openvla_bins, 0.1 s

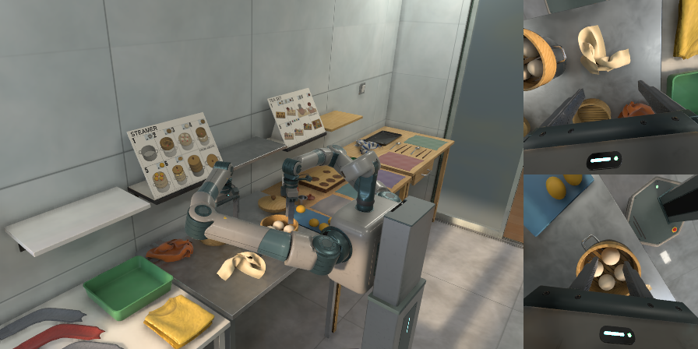R 131 203 1921, -1 92 40, 9 40 -91, 60. L -162 219 1783, -1 92 40, -67 29 -69, 128. Base. Camera 1126, 1 -92 -40

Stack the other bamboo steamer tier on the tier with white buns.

132 123 132 128 128 128 139 127 130 133 129 121 127 175 128 128 128
